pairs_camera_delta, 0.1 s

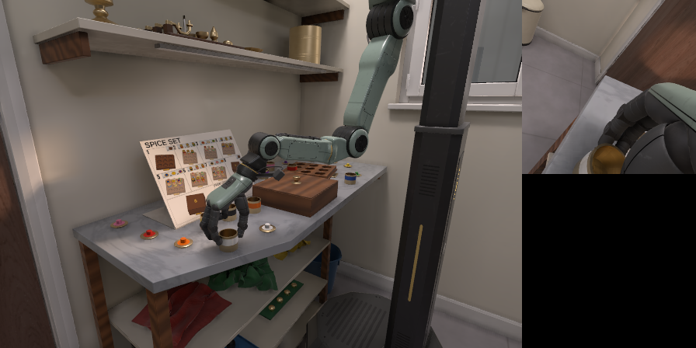R -89 165 757, 0 96 27, -88 13 -46, 45, tips 20 23 149, 31 87 150, 8 88 150, -13 48 78. Base. Camera 402, 0 -96 -27

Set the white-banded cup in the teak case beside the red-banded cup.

position x=+0 y=-8 z=-1 rotation rx=+0.0 ry=+0.5 rz=+0.1 grip=-16 thumb thumb_x=+1 thumb_y=+12 thumb_z=-2 index index_x=+0 index_y=-6 index_z=-1 middle middle_x=+0 middle_y=-7 middle_z=-1 ring ring_x=+0 ring_y=+0 ring_z=-4 | base forward=+0 left=+0 turn_left=+0.0
